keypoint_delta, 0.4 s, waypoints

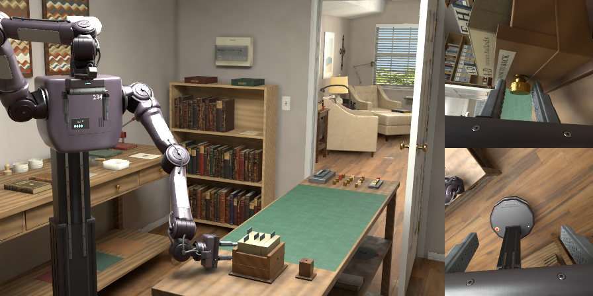R -415 235 1666, 0 100 0, -84 0 -55, 110. L 55 741 1865, 93 12 35, -7 99 -15, 34. Base. Camera 1650, 0 19 98, 100 -1 0

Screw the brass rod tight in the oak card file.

R500500501500500499500500499 L503476510487544471499563496 B500500500
